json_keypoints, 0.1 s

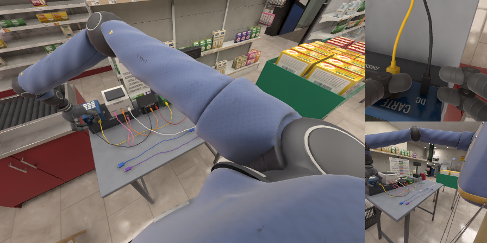R 895 105 116, 7 -19 -98, 0 98 -19, 34, tips 0 -31 160, 15 26 160, -15 26 160. Base. Head -36 50. Camera 122 -47 784, 52 -38 -77, -59 -81 0
{"arm": {"points": [885.7, 127.7, 233.7, 894.6, 78.6, 121.2, 894.7, 131.8, 111.0], "thumb": [0.0, -30.5, 159.5], "index": [15.2, 26.0, 159.7], "middle": [-15.2, 26.2, 159.7]}, "base": [0.0, 0.0, 0.000], "head": [-0.630, 0.868]}

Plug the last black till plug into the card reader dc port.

{"arm": {"points": [872.8, 129.0, 253.5, 881.5, 77.1, 141.6, 881.7, 135.5, 130.4], "thumb": [0.0, -30.9, 159.5], "index": [15.2, 29.5, 160.4], "middle": [-15.2, 31.7, 160.2]}, "base": [-0.1, 0.0, 0.000]}
